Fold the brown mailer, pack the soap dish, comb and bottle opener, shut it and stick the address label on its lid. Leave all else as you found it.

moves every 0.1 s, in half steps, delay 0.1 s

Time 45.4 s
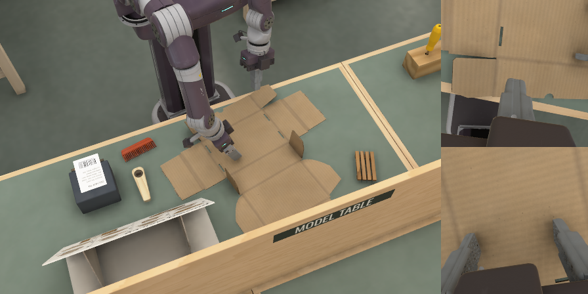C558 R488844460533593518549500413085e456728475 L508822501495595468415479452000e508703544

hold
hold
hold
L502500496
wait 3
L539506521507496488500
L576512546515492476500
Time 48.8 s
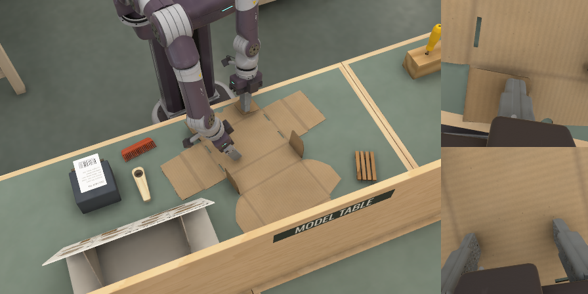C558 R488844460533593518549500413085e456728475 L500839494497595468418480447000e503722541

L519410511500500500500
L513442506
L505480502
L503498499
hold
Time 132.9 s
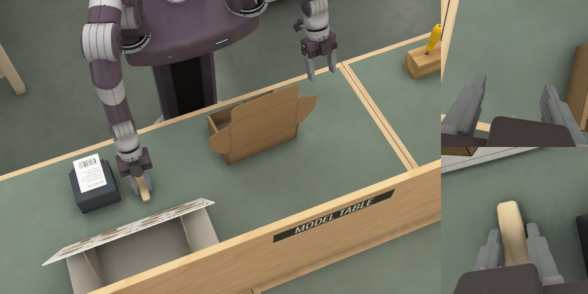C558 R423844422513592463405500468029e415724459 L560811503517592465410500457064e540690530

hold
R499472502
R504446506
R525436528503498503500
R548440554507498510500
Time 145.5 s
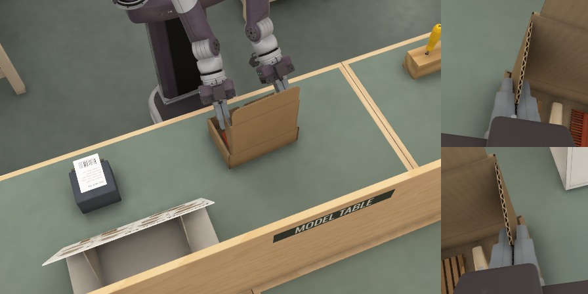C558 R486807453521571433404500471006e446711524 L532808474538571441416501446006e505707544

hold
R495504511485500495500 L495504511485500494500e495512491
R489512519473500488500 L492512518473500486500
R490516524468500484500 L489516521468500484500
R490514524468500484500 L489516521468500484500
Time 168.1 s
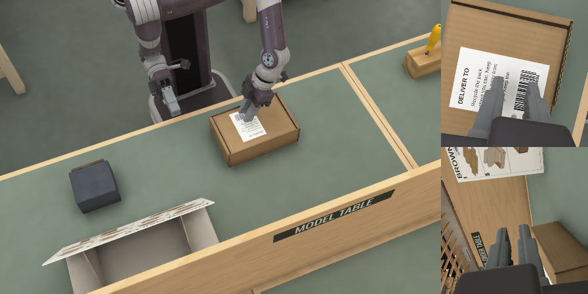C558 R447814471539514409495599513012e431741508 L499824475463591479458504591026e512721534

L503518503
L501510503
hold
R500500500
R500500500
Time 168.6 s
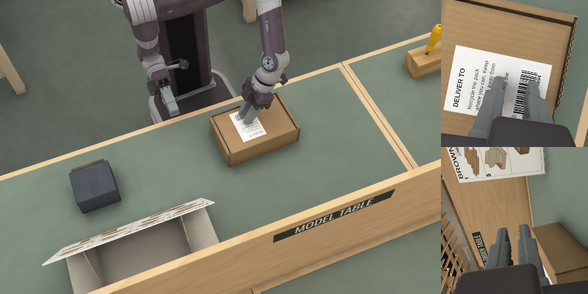C558 R447814471539513409495599512012e431741508 L499827475463591479458504591026e512723533

R499498502500500500540 L501502503
R493488501500500500540 L501482503
R485478500500500500540 L504456506496500498500
R483470499500500500540 L519434521493498497500
R482470501500500500540 L536430542491496496500
R482472501500500500533 L549434552489494495500
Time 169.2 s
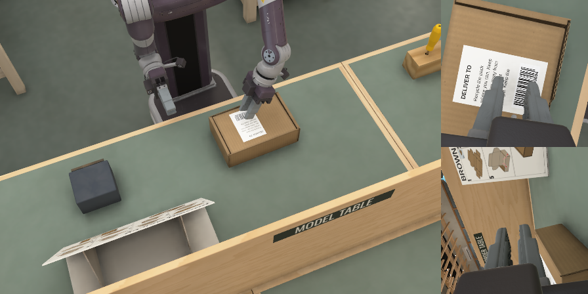C558 R445811471539514409494599513027e427737508 L501819476464590477458506590026e512716536

R480472500 L554442556492494494500
R481472498 L560460563492496494500
R483474499 L564474569493496497500
R490484502 L566482573493496497500
R497492503 L566484573493496495500
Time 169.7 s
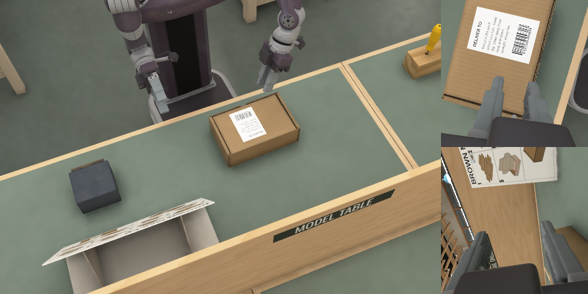C558 R440804471539514409494599513060e419730508 L515806491469589467454517587026e518701551

L566484573493496495500
R500498500 L562486568493496497500
L539492545
L514496519499500497500
hold
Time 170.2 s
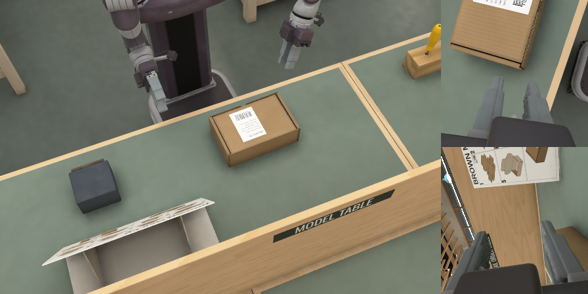C558 R439803471539514409494599513060e419729508 L531803507473587459451524584026e524696564

hold
hold
hold
hold
hold
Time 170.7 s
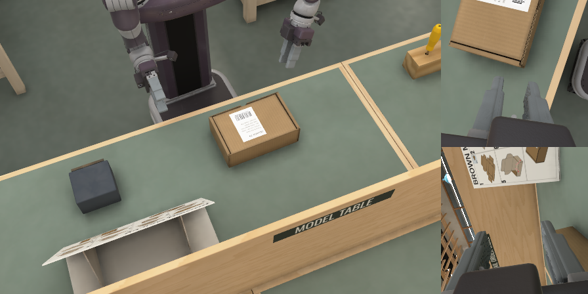C558 R439803471539514409494599513060e419729508 L531803507473588460452524584026e524696564

hold
hold
hold
hold
hold
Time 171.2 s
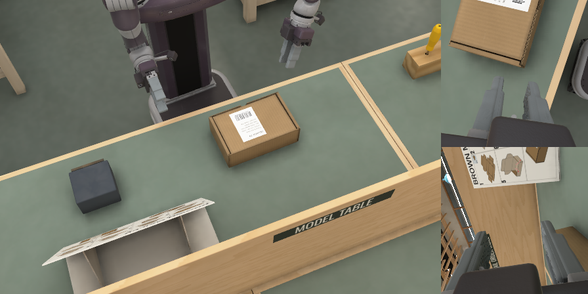C558 R439803471539514409494599513060e419729508 L531803507473588460452524584026e524696564

done
